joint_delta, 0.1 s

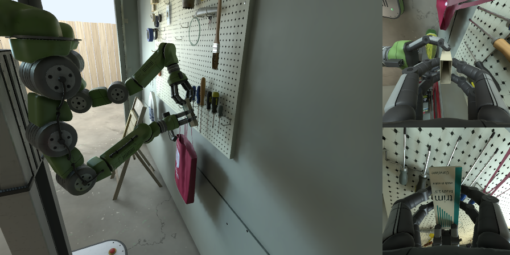R joints -31 -11 12 106 105 22 125, 592 16 1146, 96 22 18, -13 90 -41, 45, tips 18 -30 146, 18 31 146, -18 31 146, -18 -30 146. L joints -8 9 80 46 137 154 -34, 577 42 1212, 25 -38 -89, 96 22 18, 16, tips 18 15 146, 18 -17 146, -18 -17 146, -18 15 146. Torso joints 791. Camera 203 -857 1468, 39 84 -38, 91 -40 4

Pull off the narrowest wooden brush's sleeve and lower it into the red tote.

R495491499510493506503501t500499500i500501500m500501500r500499500 L500499503499499502499485t500486494i500519492m500519492r500482492
